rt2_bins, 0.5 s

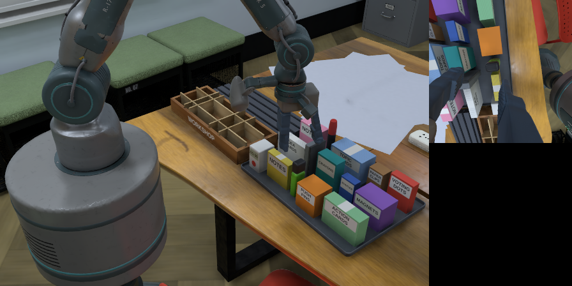R 311 -360 908, 2 1 -100, -71 70 -1, 65. Base. Camera -513 -756 1556, 66 48 -58, 57 -82 -3

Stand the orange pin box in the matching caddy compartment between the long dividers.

0 100 79 110 127 127 194 71 128 128 128
